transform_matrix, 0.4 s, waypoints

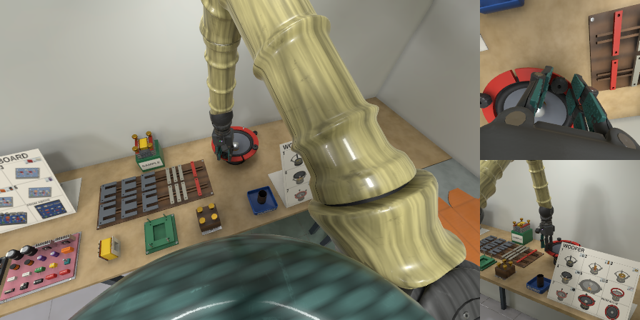R 703 -154 131, 0 0 -100, 47 88 0, 37. Base. Head -19 52. Camera 121 -25 848, 58 -20 -79, -33 -94 0
matrix: -0.884 0.468 0.003 0.703 0.468 0.884 0.001 -0.154 -0.002 0.002 -1.000 0.131; gripper: 0.037
base: 0.000 0.000 0.000
head: -0.334 0.908

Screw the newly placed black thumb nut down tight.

matrix: -0.921 -0.389 0.001 0.703 -0.389 0.921 0.003 -0.155 -0.002 0.002 -1.000 0.131
